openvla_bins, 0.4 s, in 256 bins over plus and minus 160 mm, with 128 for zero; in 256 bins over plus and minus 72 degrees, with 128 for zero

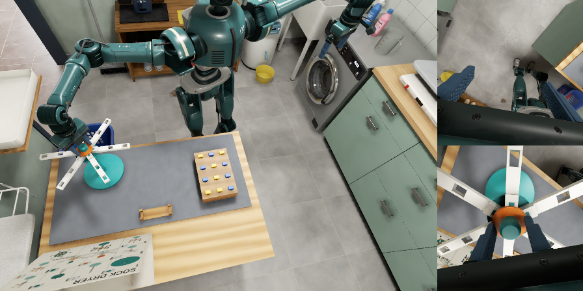R -522 7 892, -7 49 87, 53 -72 44, 46. L 464 -394 956, -7 48 87, -80 49 -34, 110. Base. Camera 1070, 7 -49 -87

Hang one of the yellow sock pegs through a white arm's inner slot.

129 118 109 128 128 128 106 128 128 128 128 128 128 255 128 128 128
